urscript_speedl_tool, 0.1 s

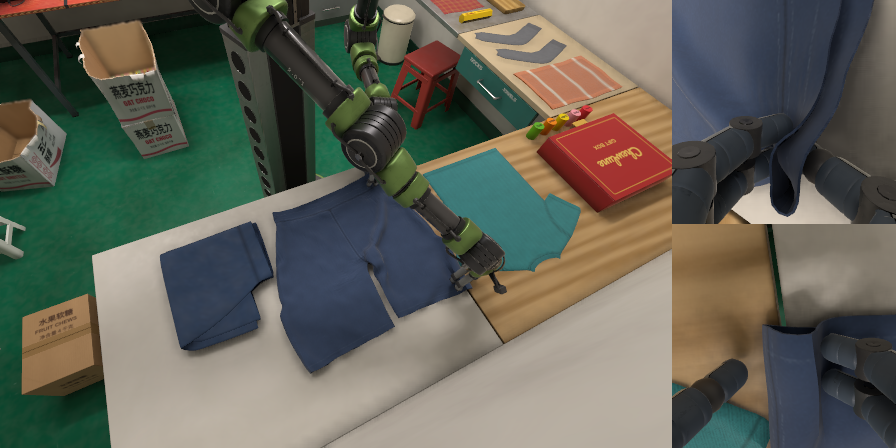R 418 840 309, 1 100 -3, -92 0 -38, 43, tips 0 -30 146, 12 29 146, -12 29 147. L 161 840 651, 8 75 -66, -33 64 69, 0, tips 0 6 146, 12 -4 147, -12 -6 148. Base. Camera 865, 4 87 50, 100 -5 0

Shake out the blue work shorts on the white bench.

speedl(in_tool([0.000, 0.000, 0.000, 0.00, 0.00, 0.00]), a=5) # right
rq_move(168) # right
set_thumb([0.000, 0.000, 0.000]) # right
set_index([0.000, 0.000, 0.000]) # right
set_middle([0.000, 0.000, 0.000]) # right
speedl(in_tool([0.000, 0.000, 0.000, 0.00, 0.00, 0.00]), a=5) # left
rq_move(255) # left
set_thumb([0.000, 0.000, 0.000]) # left
set_index([0.000, 0.000, 0.000]) # left
set_middle([0.000, 0.000, 0.000]) # left
set_base([0.000, 0.000, 0.00])
